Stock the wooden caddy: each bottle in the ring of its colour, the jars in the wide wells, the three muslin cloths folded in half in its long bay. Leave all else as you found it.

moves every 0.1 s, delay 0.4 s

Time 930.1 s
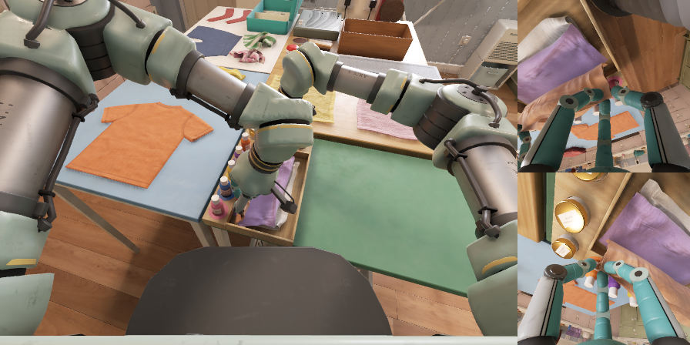C552 R508611368470594513470503405011t500479647i509504646m492503646e583556319 L494607314468594509472500404010t500521647i509496647m492497646e449523319 E500552

R511507496499500497500 L513511495499500496500
R511507496499500497500 L513511495499500496500
R511508495499500497500 L513512495
R511509495499500497500 L512512495499500497500
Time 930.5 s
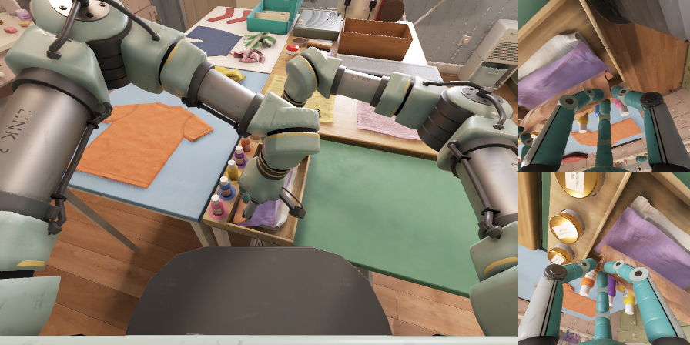C552 R512614367473596512471503404011t500479647i509504646m492503646e585557318 L498611313472596508472500404010t500521647i509496647m492497646e452527320 E500552

R511509495499500497500 L512512494499500497500
R510508496500500497500 L511512495
R510508496500500497500 L512512495500500497500
R510508496 L512512495
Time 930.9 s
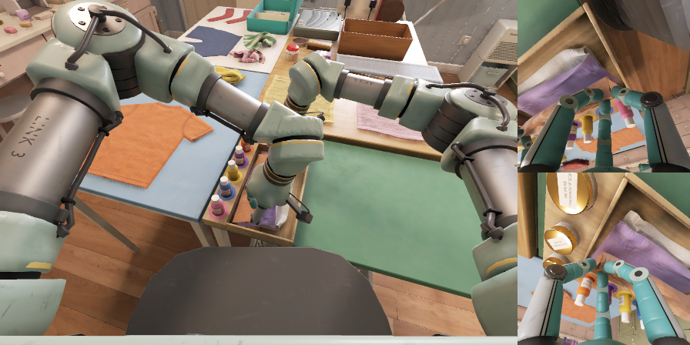C552 R516617366476597510471503404011t500479647i509504646m492503646e587557318 L503615312475597507472500404010t500521647i509496647m492497646e454531321 E500552

R510508496499500498500 L511511495500500498500e505516502
R509506496 L509510495
R507504496 L507508496
R505503497 L505505497
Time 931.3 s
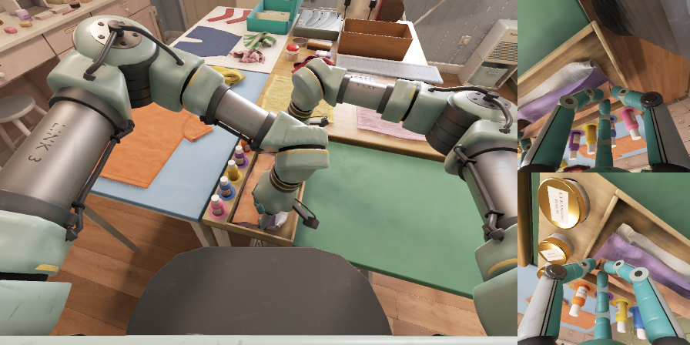C552 R520620364479597510471503404011t500479647i509504646m492503646e589558317 L507619311478597506472500404010t500521647i509496647m492497646e457535321 E500552

L503503498
hold
hold
hold
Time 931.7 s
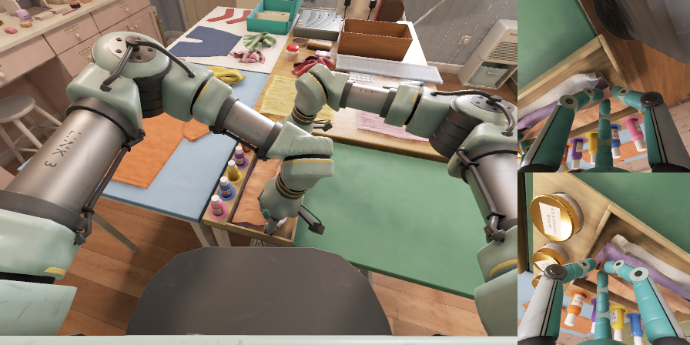C552 R523623363481598509471503404011t500479647i509504646m492503646e590559316 L510623309479598506472500404010t500521647i509496647m492497646e459540322 E500552

hold
hold
hold
L498498499
R498498499
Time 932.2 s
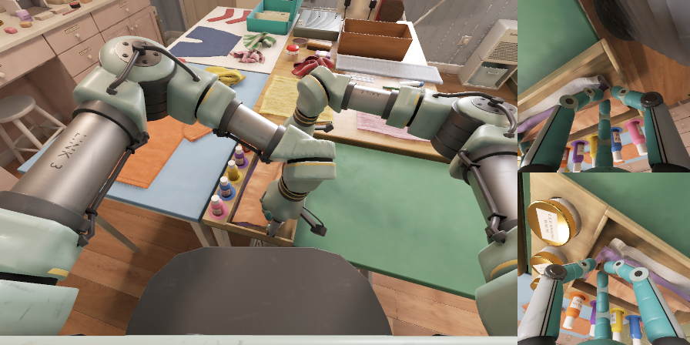C552 R524624363481598509471503404011t500479647i509504646m492503646e591559316 L511624309480598506472500404010t500521647i509496647m492498646e460541322 E500552

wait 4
Ri507505500m494506500
hold
Rm494505500
Ri508505500m491505501
Ri508505500m491506501
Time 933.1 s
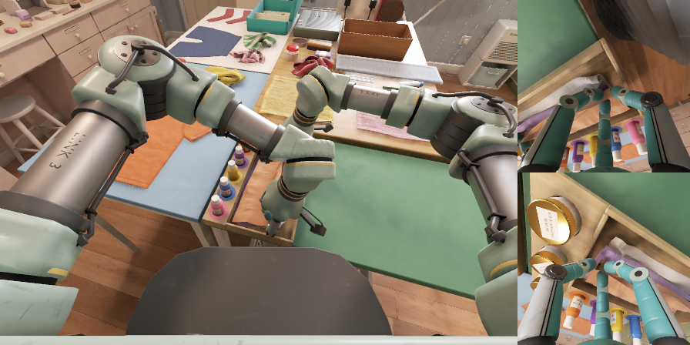C552 R523624363481598509471503404011t500479647i509504646m492503646e591559316 L511624309480598506472500404010t500521647i509496647m492498646e460541322 E500552

Rm492505501
hold
hold
hold
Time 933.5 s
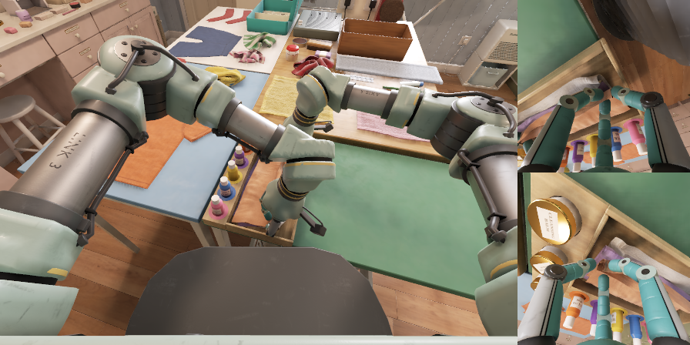C552 R523624363481598509471503404022t500479647i516509646m485508646e591559316 L511624309480598506472500404010t500521647i509496647m492498646e460541322 E500552

Li507495500m493494500
Lm494494500
Li507495500m494495500
Li508495500m492495501
Li508495500m491495501
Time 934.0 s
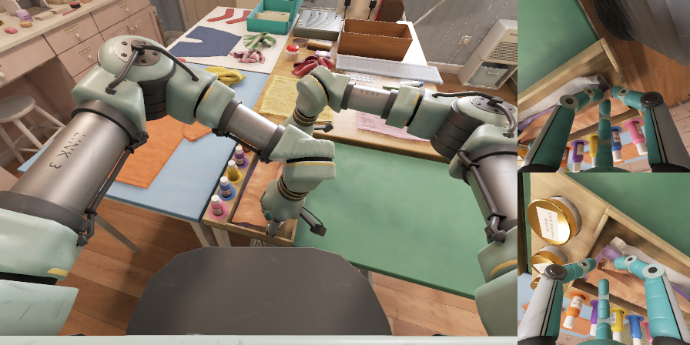C552 R523624363481598509471503404033t500478647i522513646m477513647e591559316 L511624309480598506472500404010t500521647i509496647m492498646e460541322 E500552

Li507496500m491495501
hold
hold
hold
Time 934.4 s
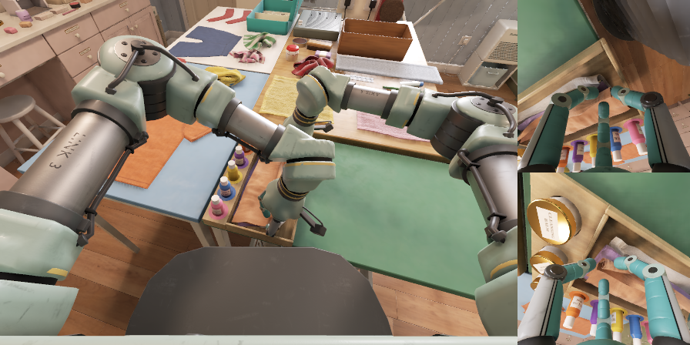C552 R523624363481598509471503404033t500478647i522513646m477513647e591559316 L511624309480598506472500404021t500521647i516491646m486492646e460541322 E500552

hold
R500495499 L500495499
R501491499 L500491499
R501484498 L501484498
